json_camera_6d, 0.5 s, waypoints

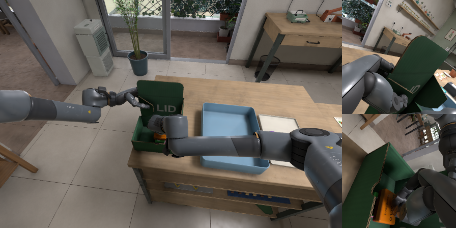R -47 77 714, 18 32 93, -88 -37 30, 0, tips 15 39 123, 24 49 123, 6 52 124, -13 52 121. L -97 -44 678, 86 51 4, -40 71 -58, 23, tips 17 -32 122, 26 -69 124, 6 -74 124, -15 -70 121. Base. Head 0 49. Camera 1438, 0 -66 -75
{"right": {"position": [-0.047, 0.077, 0.714], "rotation": [-0.437, 0.872, -0.220, -0.881, -0.367, 0.297], "gripper": 0.000, "thumb": [0.015, 0.039, 0.123], "index": [0.024, 0.049, 0.123], "middle": [0.006, 0.052, 0.124], "ring": [-0.013, 0.052, 0.121]}, "left": {"position": [-0.097, -0.044, 0.678], "rotation": [0.327, -0.484, -0.812, -0.399, 0.708, -0.583], "gripper": 0.023, "thumb": [0.017, -0.032, 0.122], "index": [0.026, -0.069, 0.124], "middle": [0.006, -0.074, 0.124], "ring": [-0.015, -0.070, 0.121]}, "base": [0.000, 0.000, 0.000], "head": [0.000, 0.850]}

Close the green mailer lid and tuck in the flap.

{"right": {"position": [-0.043, 0.087, 0.724], "rotation": [-0.436, 0.871, -0.227, -0.879, -0.358, 0.313], "gripper": 0.000, "thumb": [0.015, 0.042, 0.122], "index": [0.024, 0.055, 0.125], "middle": [0.006, 0.052, 0.124], "ring": [-0.013, 0.051, 0.121]}, "left": {"position": [-0.098, -0.048, 0.684], "rotation": [0.336, -0.523, -0.784, -0.397, 0.676, -0.621], "gripper": 0.000, "thumb": [0.019, -0.056, 0.113], "index": [0.024, -0.047, 0.117], "middle": [0.006, -0.063, 0.121], "ring": [-0.015, -0.066, 0.121]}, "base": [0.000, 0.000, 0.001], "head": [0.001, 0.850]}
